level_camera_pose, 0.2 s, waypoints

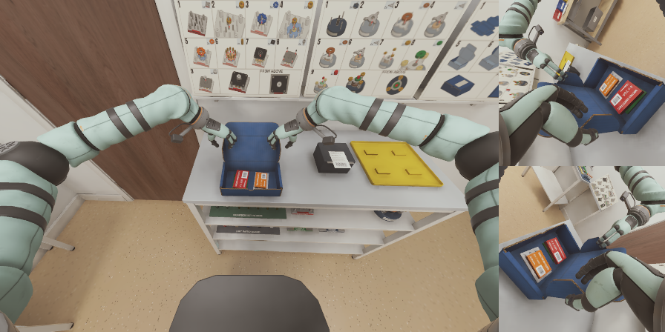R 107 387 418, 0 97 26, -100 0 -1, 30, tips 13 18 105, 18 60 105, 3 61 105. L -89 387 422, 1 96 26, -100 0 5, 30, tips 13 -18 104, 18 -61 105, 4 -61 105. Base. Head 0 45. Camera 548, 0 76 65, 100 0 0
R527597354500597526400500499030t500500500i500500500m500500500 L478597355501596526400500505030t500500500i500500500m500500500 B500500500 E500500

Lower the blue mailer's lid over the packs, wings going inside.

R527600355500597526400500500030 L478600356501596526400500503030i500501500
